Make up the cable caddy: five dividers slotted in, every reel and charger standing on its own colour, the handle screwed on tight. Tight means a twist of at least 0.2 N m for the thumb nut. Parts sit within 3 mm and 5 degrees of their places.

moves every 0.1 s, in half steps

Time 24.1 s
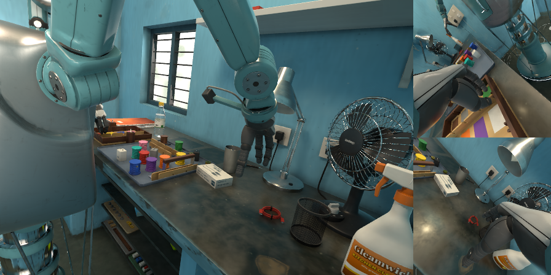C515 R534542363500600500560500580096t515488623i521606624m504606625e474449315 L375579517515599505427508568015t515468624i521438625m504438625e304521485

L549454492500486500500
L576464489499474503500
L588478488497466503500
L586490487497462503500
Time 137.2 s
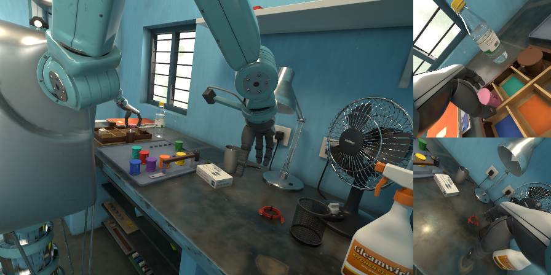C515 R534542363500600500560500580096t515488623i521606624m504606625e474449315 L396580572501600504430504429064t516495624i521416625m504416625e336532496

Lt500504500
Lt499493501
Lt499490501
Lt499492500
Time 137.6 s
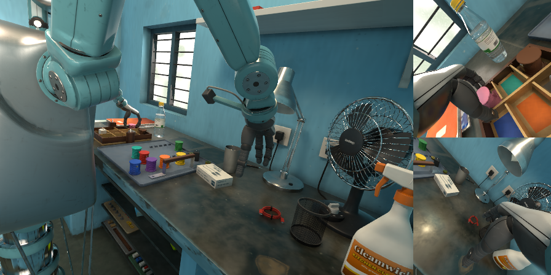C515 R534542363500600500560500580096t515488623i521606624m504606625e474449315 L396581572501600504430504429064t516495625i521416625m504416625e335532496

hold
Lm501500500
Lt500499500
Lt500499500
hold
L503486497
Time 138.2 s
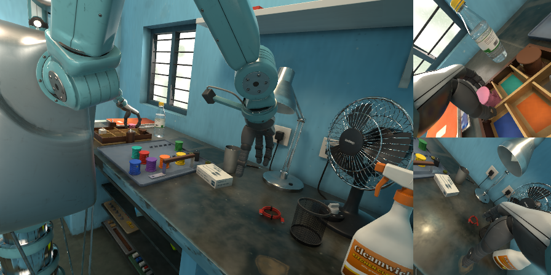C515 R534542363500600500560500580096t515488623i521606624m504606625e474449315 L396581572501600504430504429060t515491624i521416625m505416625e335532496

L505460491500502500500t500499500m500499500
L511444471500506500500m499500500
L521442443500510500500
L530458419498516501500
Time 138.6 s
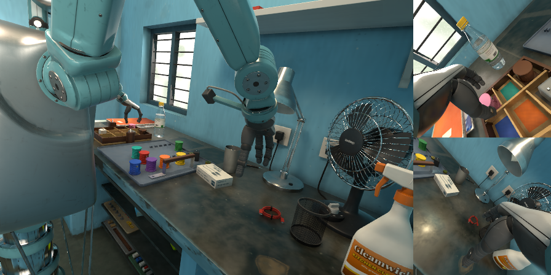C515 R534542363500600500560500580096t515488623i521606624m504606625e474449315 L398571566502600504427504432060t515491624i521416625m504416625e331530496

L535478406498520501500
L539494400497522499500
L539500398496524500500
L539500398496526502500e485498496
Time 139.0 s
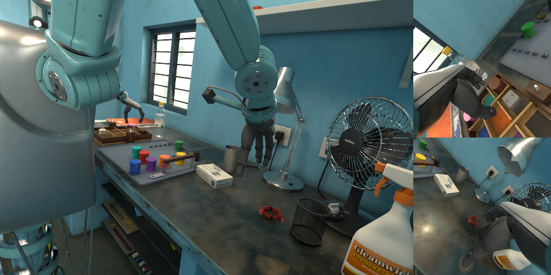C515 R534542363500600500560500580096t515488623i521606624m504606625e474449315 L406568545502600503417503444060t515491624i521416625m504416625e324530494

L539502400498526501500
L541500399498528501500
L539502398496528502500
L539500400496528502500
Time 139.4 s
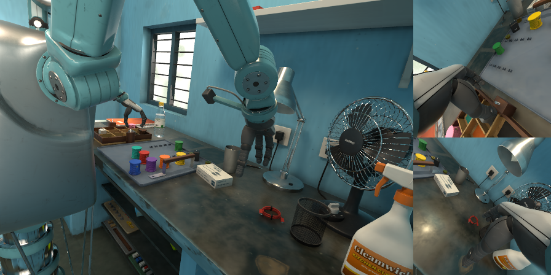C515 R534542363500600500560500580096t515488623i521606624m504606625e474449315 L415568524501600502408502461060t515491624i521416625m504416625e323531493

L539500400498528501500
L539500400498528501500
L539500400498526501500
L539500400496524502500
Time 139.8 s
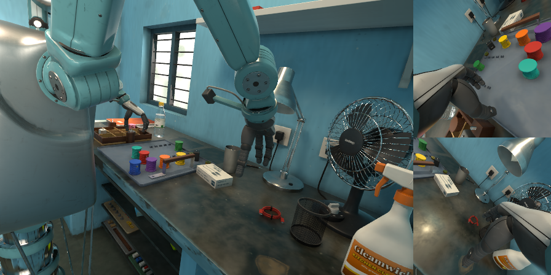C515 R534542363500600500560500580096t515488623i521606624m504606625e474449315 L423568503501600501402501480060t515491624i521416625m504416625e328534494

L539500398498524501500
L539504400498522501500
L538514403498518501500
L531526421498514501500
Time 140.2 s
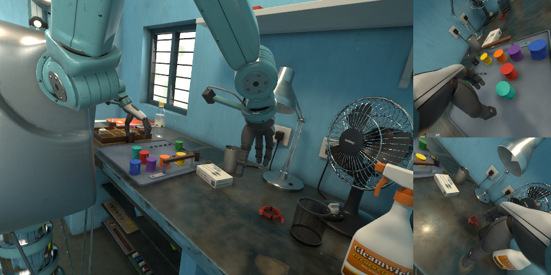C515 R534542363500600500560500580096t515488623i521606624m504606625e474449315 L431569481500600500400500496060t515491624i521416625m504416625e338539494

L521538447500508500500
L510536474500504500500e508514492
L502518490
hold
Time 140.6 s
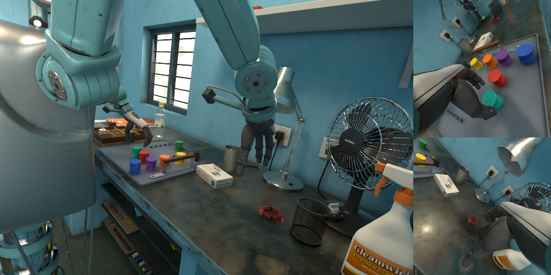C515 R534542363500600500560500580096t515488623i521606624m504606625e474448315 L434575474500600500400500500060t515491624i521416625m504416625e342542493

hold
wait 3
L501500502
hold
hold
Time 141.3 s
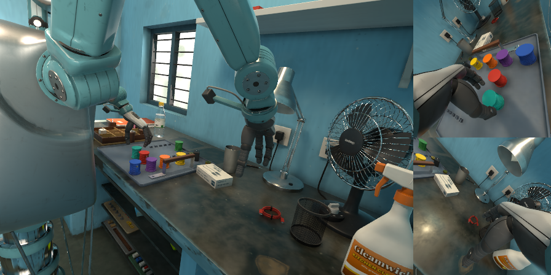C515 R534542363500600500560500580096t515488623i521606624m504606625e474449315 L434575474500600500400500500060t515491624i521416625m504416625e342542493

hold
L500516500t500495500i500505500m500505500
L500532500
L497534499t500495500i500505500m500505500
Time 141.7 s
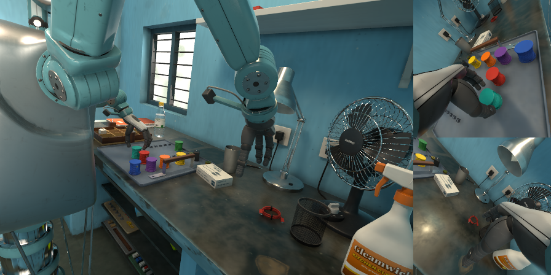C515 R534542363500600500560500580096t515488623i521606624m504606625e474449315 L434579474500600500400500500051t515487624i521421625m504420625e341544492

L497524499t500496500i500505500m500505500
L500514500t500496500i500505500m500505500
Lt500496500i500505500m500505500
Lt500496500i500505500m500505500
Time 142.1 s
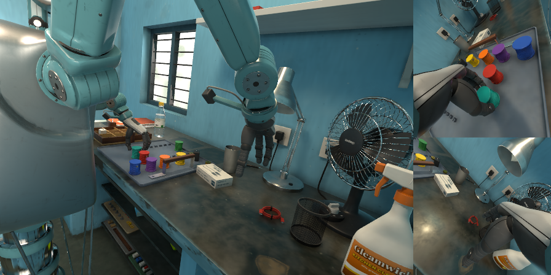C515 R534542363500600500560500580096t515488623i521606624m504606625e474449315 L434582474500600500400500500041t515482624i521427626m504426625e340545491

Lt500496500i500505500m500505500
Lt500496500i500506500m500505500
Lt500496500i500506500m500505500
Lt500501500i500501500m500505500
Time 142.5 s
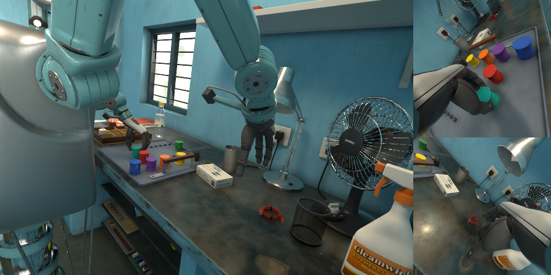C515 R534542363500600500560500580096t515488623i521606624m504606625e474449315 L434582474500600500400500500033t515480625i521432626m504431626e340545491

Lt500490498i499506498m500503499
L500498500t501479495i499512496m501505497
L500494500t502471491i499517494m501507496
L500468500t502473492m501508497
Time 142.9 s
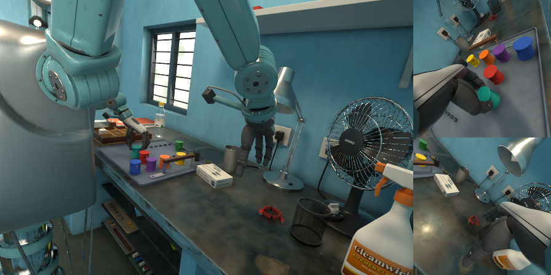C515 R534542363500600500560500580096t515488623i521606624m504606625e474449315 L434581474500600500400500500030t515477624i521433625m504432625e340545491

L498440505499498498500i499517495m500510497
L494416520499496498500
L487410541500496500500
L479430568500494500500
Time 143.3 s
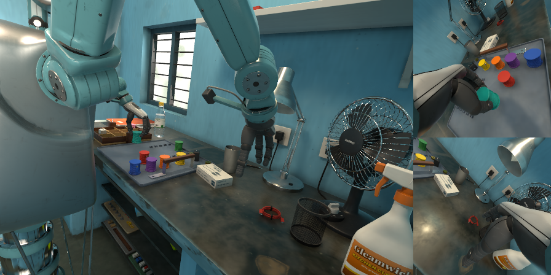C515 R534542363500600500560500580096t515488623i521606624m504606625e474449315 L432563480501600500400501497029t515477624i521434625m503432625e341538495

L472456591500492500500
L467480606502492499500t502481495i500511496m501508497
L466494608502492499500t502479494i500512496
L466500608502490499500t502476494i499514496m501509497
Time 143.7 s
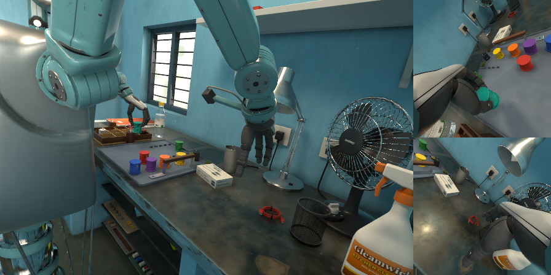C515 R534542363500600500560500580096t515488623i521606624m504606625e474449315 L425560502501600501400501491029t515477624i522434625m504432625e333532496

L466500608502490499500t502474492i499516495m501510496
L466500608502490499500
L466500608501490497500
L466500608504490498500
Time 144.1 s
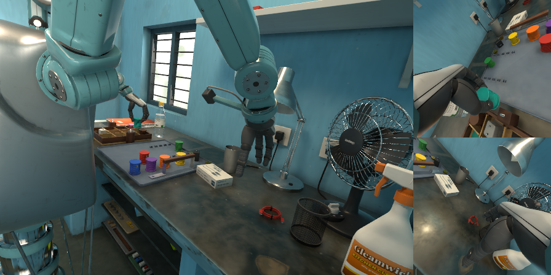C515 R534542363500600500560500580096t515488623i521606624m504606625e474449315 L418560526502600501401503484029t515477624i522434625m504431625e329529496

L466500608504490498500
L468500608502490499500
L468504608502490499500
L470520602502492499500
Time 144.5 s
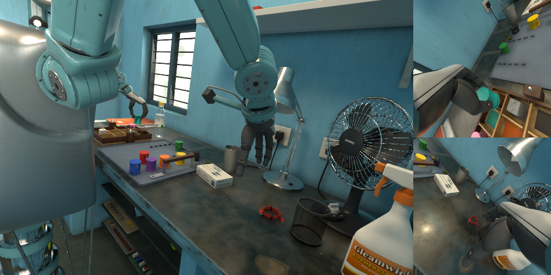C515 R534542363500600500560500580096t515488623i521606624m504606625e474449315 L411560549503600502403504477029t515476624i522434625m504431625e333528497

L473542593503494501500
L480570563503494501500
L489586535
L496580515
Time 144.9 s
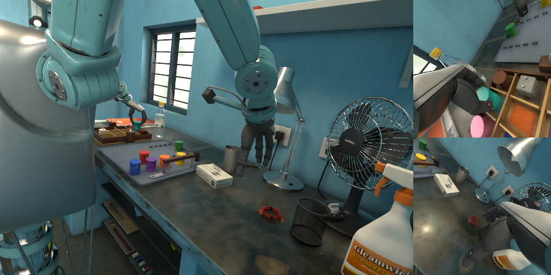C515 R534542363500600500560500580096t515488623i521606624m504606625e474449315 L407575561503600503403504474029t515476624i522434625m504431625e341530498

L500558504
L500530500
Lt502481495i499511496m500508497
Lt502482496i499510497
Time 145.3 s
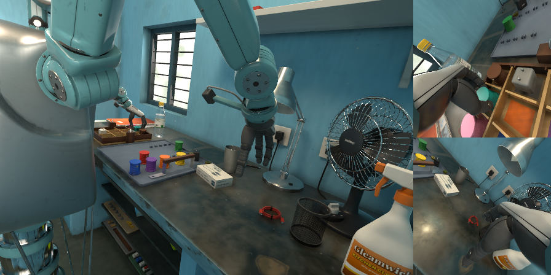C515 R534542363500600500560500580096t515488623i521606624m504606625e474449315 L407581561503600503403504474029t516477624i522434625m504431625e342533497

hold
hold
L501496497502500499500e490494502
L501494497
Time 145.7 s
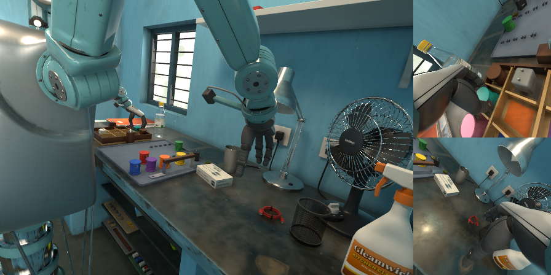C515 R534542363500600500560500580096t515488623i521606624m504606625e474449315 L407580561503600504403504474029t516477624i522434625m504432625e342533497

L499496498
L499500498
L499502498
hold
hold
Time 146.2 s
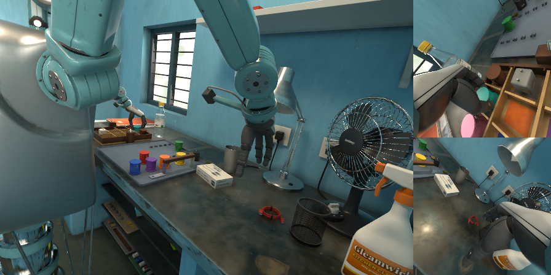C515 R534542363500600500560500580096t515488623i521606624m504606625e474449315 L407580560503600504403504474029t516477624i522434625m504432625e341533497

Lt501486497i499508498m500506498
L500502500t500495499i500503499m500502499
Lt500501500i500499500m500499500
Lt500501500i500499500m500499500
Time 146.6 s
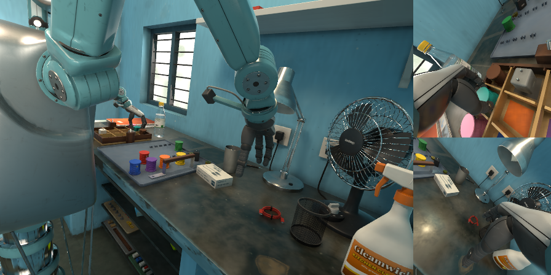C515 R534542363500600500560500580096t515488623i521606624m504606625e474449315 L407581560503600504403504474032t516479624i522433625m503430625e341533497

Lt500501500i500498500m500498500
Lt500502500i500498500m500498500
Lt500505500i500493500m500495500
Lt500510500i500488500m500490500
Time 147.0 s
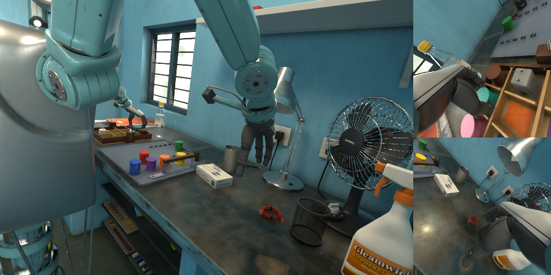C515 R534542363500600500560500580096t515488623i521606624m504606625e474449315 L407580560503600504403504474039t516481624i522427625m503426625e341533497

Lt500514500i500487500m501488500
Lt500515500
L497502499t500515500i499495500
Lt501515499
